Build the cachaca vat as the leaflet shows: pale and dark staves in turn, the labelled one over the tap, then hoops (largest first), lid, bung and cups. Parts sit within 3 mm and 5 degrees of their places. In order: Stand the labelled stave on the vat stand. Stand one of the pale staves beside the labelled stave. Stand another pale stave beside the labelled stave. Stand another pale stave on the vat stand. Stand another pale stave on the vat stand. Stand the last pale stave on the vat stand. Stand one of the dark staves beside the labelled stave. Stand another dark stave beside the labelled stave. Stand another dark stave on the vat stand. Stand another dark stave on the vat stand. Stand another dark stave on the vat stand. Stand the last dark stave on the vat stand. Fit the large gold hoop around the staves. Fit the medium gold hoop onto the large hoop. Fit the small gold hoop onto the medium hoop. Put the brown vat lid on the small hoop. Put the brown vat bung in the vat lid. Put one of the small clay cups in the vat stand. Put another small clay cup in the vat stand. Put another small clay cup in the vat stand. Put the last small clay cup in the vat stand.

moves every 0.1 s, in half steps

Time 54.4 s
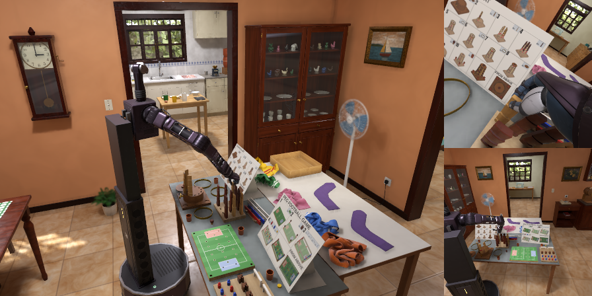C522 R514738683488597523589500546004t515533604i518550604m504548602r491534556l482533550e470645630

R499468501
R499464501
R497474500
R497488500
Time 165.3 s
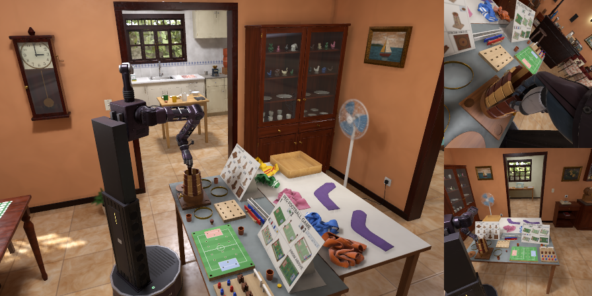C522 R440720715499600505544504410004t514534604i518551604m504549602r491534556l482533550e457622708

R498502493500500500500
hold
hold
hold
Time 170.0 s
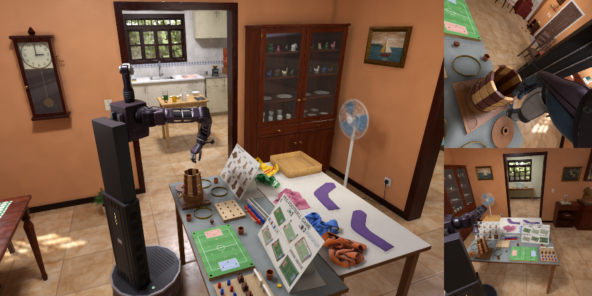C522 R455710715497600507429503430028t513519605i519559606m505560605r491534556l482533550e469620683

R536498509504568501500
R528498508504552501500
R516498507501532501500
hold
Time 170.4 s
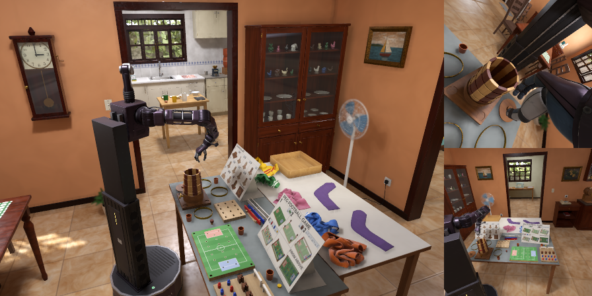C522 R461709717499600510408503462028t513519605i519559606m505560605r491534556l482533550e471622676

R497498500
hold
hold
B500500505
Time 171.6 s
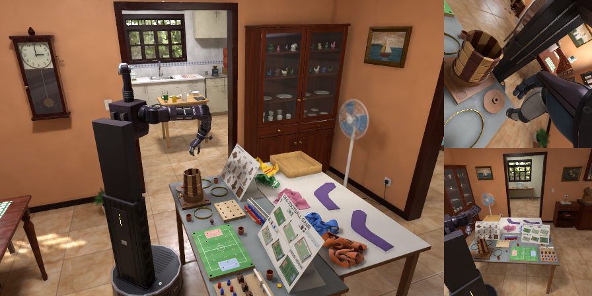C522 R448709745496600509420502440028t513519605i519559606m505560605r491534556l482533550e467622707

hold
hold
hold
R499500501
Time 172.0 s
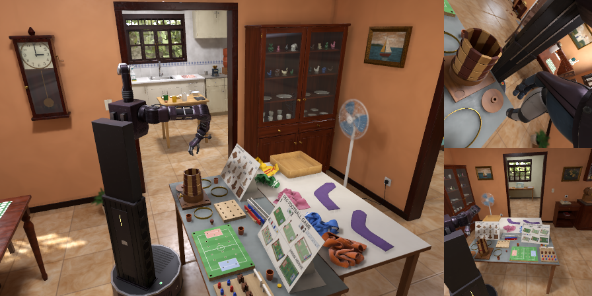C522 R447709745496600509421502439028t513519605i519559606m505560605r491534556l482533550e466622709

hold
hold
hold
hold
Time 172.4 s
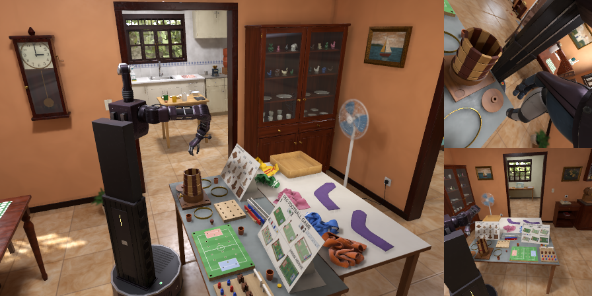C522 R447709746496600509420502439028t513519605i519559606m505560605r491534556l482533550e466622709

R499504499
R497516500e500518500
R497532500e501534499
R496546499e501548499
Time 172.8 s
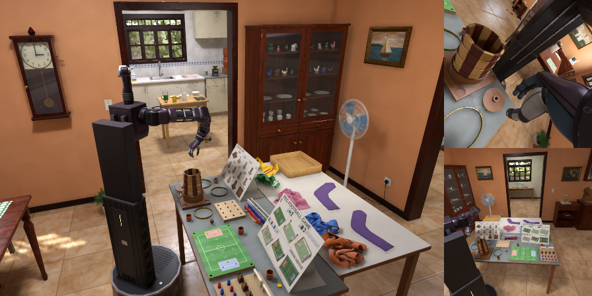C522 R447714746496600509421502439028t513519605i519559606m505560605r491534556l482533550e466626709

R499554499e500554500
R499556499e499554501
R497550500e499550501
R497542500e500544500
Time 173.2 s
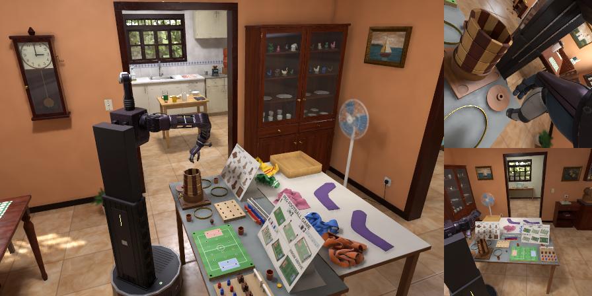C522 R447725746496600509420502439028t513519605i519559606m505560605r491534556l482533550e466636709

R497538500e501540499
R497538500e501542499
R497530500e503536494
hold
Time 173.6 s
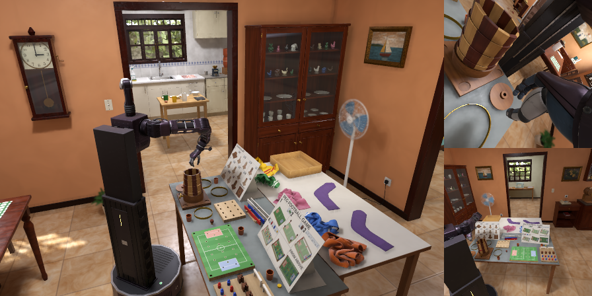C522 R447732746496600509421502439028t513519605i519559606m505560605r491534556l482533550e466645709

hold
R497500497
hold
hold
hold
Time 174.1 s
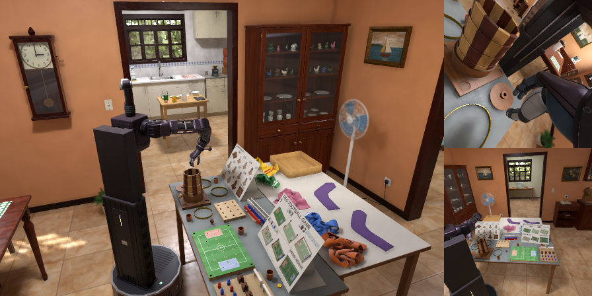C522 R447732746496600509421502439028t513519605i519559606m505560605r491534556l482533550e466645709

R504520504500504500500t499490500i500510500m500510500
R512542508500512500500t499478500i500522500m500522500
R522568512501532501500t500472498i500527499m500528500
R529584516504552501500e490572490
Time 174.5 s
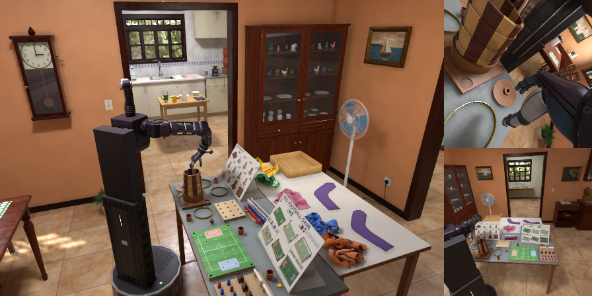C522 R450740747496600509415502448068t512500605i520580606m505580606r491534556l482533550e465652710

R529586513507568501500i500509498e494576475
R524576512507576501500e496566463
R520566511508580500500e499550460
R517562511507582498500
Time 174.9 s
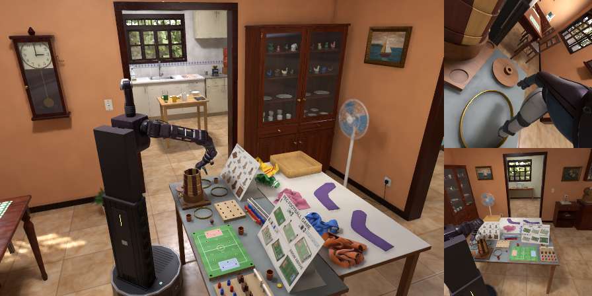C522 R455756750501599513400501495081t513489603i519587605m505590605r491534556l482533550e464665705

R514554508507576498500
R513548507507564498500
R509542505504544498500
R506536503501526499500
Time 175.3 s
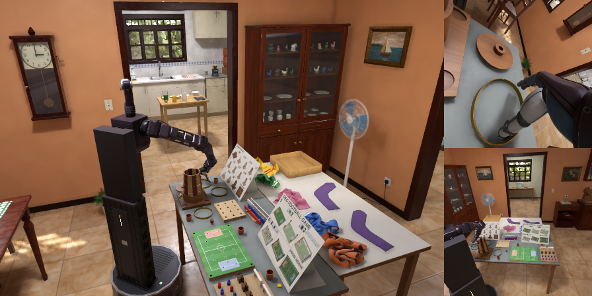C522 R458767752508599515408502539081t513489603i519587605m505590605r491534556l482533550e462672699

R500520503501510499500
hold
R497500500
hold
R499500499
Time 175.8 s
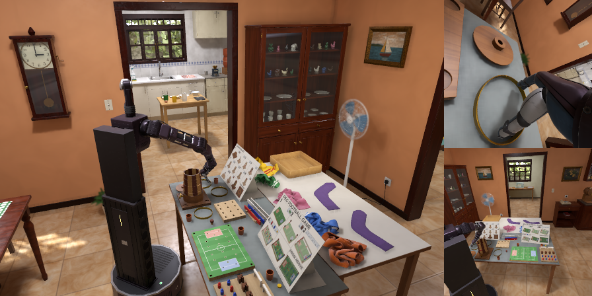C522 R459770752509599515410502543081t513489603i520588605m505590605r491534556l482533550e461675699

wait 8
Rt500502501i499505498m498506499
Ri499509496m498510498
Ri499509496
Ri500509496
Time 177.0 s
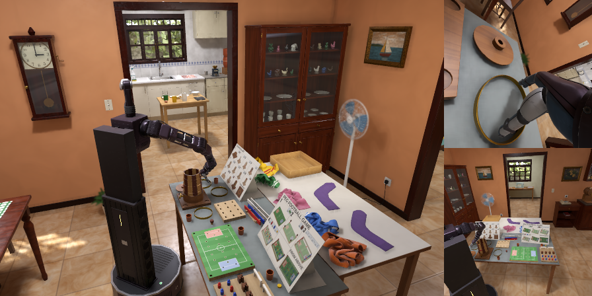C522 R459770752509599515410502543081t513491604i518594602m504598604r491534556l482533550e461675699

hold
hold
hold
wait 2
R500504497
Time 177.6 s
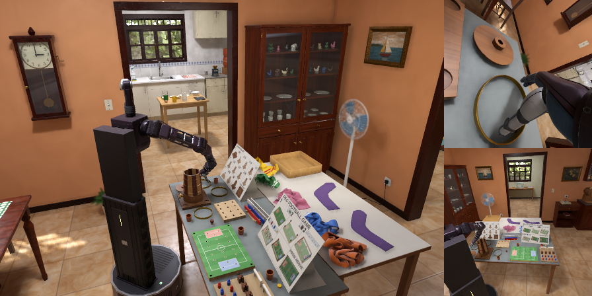C522 R459770752509599515410502543081t513491604i519600599m504599603r491534556l482533550e461675699

R501512496
R501516496
R499516499
R497518500
